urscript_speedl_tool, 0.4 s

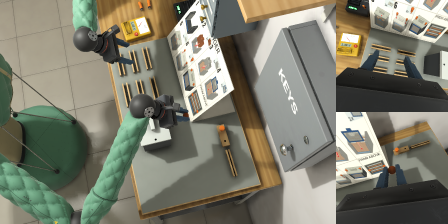R 21 1309 454, 69 72 10, 14 0 -99, 20. L -201 1308 716, 61 78 15, 23 0 -97, 69. Camera 1499, -3 94 34, 100 3 0

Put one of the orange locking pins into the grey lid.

speedl(in_tool([-0.155, -0.111, -0.133, 0.00, 0.00, 0.00]), a=5) # right
rq_move(255) # right
speedl(in_tool([0.000, -0.001, -0.001, 0.00, 0.00, 0.00]), a=5) # left
rq_move(95) # left
